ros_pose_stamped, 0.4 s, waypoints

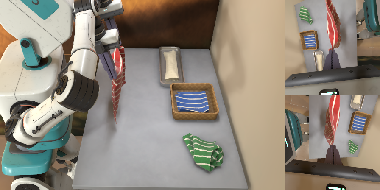R 333 -43 304, 24 -5 -97, 96 -12 25, 2. L 358 187 294, 25 -16 -95, -96 7 -26, 2. Base. Camera 357 -829 938, 8 72 -68, 99 -10 0
right_pose: {position: {x: 0.3326, y: -0.0431, z: 0.3045}, orientation: {x: 0.745, y: 0.655, z: 0.076, w: 0.100}}
right_gripper: {position: 0.0019}
left_pose: {position: {x: 0.3579, y: 0.1865, z: 0.2945}, orientation: {x: -0.668, y: 0.729, z: -0.145, w: 0.038}}
left_gripper: {position: 0.0021}
base: {forward: 0.0000, left: 0.0000, turn_left: 0.000}

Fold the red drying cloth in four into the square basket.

right_pose: {position: {x: 0.3294, y: -0.0410, z: 0.3064}, orientation: {x: 0.740, y: 0.661, z: 0.068, w: 0.103}}
right_gripper: {position: 0.0005}
left_pose: {position: {x: 0.3555, y: 0.1883, z: 0.2914}, orientation: {x: -0.654, y: 0.741, z: -0.150, w: 0.039}}
left_gripper: {position: 0.0029}
base: {forward: -0.0001, left: 0.0000, turn_left: 0.000}
